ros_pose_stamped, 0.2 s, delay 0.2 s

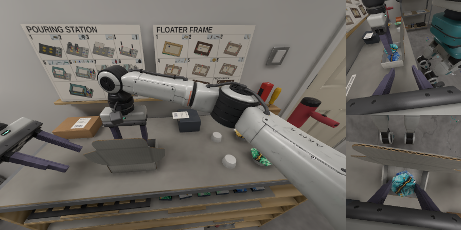R 476 71 934, 0 0 -100, 12 99 0, 79. L 437 257 967, -10 -76 -64, -99 12 0, 60. Base. Head -12 35. Camera 156 -17 1291, 80 -16 -58, -20 -98 0
right_pose: {position: {x: 0.4763, y: 0.0706, z: 0.9344}, orientation: {x: -0.062, y: -0.998, z: 0.000, w: 0.001}}
right_gripper: {position: 0.0787}
left_pose: {position: {x: 0.4367, y: 0.2573, z: 0.9673}, orientation: {x: 0.601, y: -0.679, z: 0.279, w: 0.317}}
left_gripper: {position: 0.0602}
base: {forward: 0.0000, left: 0.0000, turn_left: 0.000}
head: {pan: -0.201, tilt: 0.619}

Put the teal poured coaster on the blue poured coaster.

right_pose: {position: {x: 0.4759, y: 0.0752, z: 0.9346}, orientation: {x: -0.059, y: -0.998, z: 0.001, w: 0.001}}
right_gripper: {position: 0.0637}
left_pose: {position: {x: 0.4368, y: 0.2572, z: 0.9675}, orientation: {x: 0.601, y: -0.679, z: 0.279, w: 0.317}}
head: {pan: -0.200, tilt: 0.619}
